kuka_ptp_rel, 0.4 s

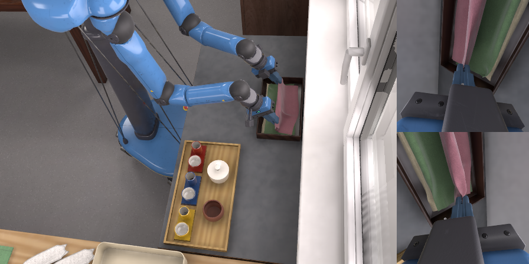R joints 6 8 103 3 -77 -95, 601 -255 76, 57 0 -82, 82 0 57, 2. L joints -34 21 85 -19 -77 -56, 601 -56 76, 56 -1 -83, -83 0 -56, 2. Torso joints 601. Base. Camera 645 -1162 1479, -20 50 -84, 98 16 -14

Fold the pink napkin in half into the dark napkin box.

R: PTP_REL {A1 0.18, A2 -0.93, A3 -0.02, A4 -0.32, A5 -3.73, A6 -0.22}
R: GRIP(3.6)
L: PTP_REL {A1 -0.14, A2 -0.72, A3 -0.05, A4 2.68, A5 -3.15, A6 -0.16}
L: GRIP(3.6)
